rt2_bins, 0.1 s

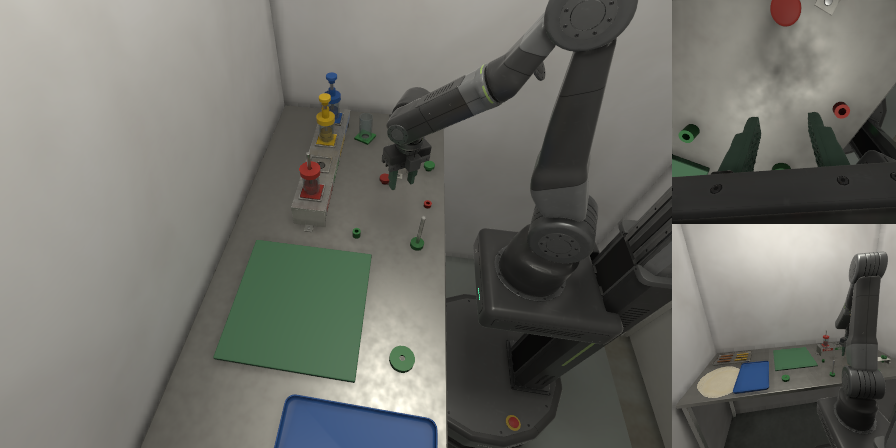R 393 -173 102, 1 0 -100, -85 -53 -1, 45. Base. Camera 433 556 824, 12 -61 -78, -99 -17 -2

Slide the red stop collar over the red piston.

0 114 126 120 129 128 156 159 128 128 128
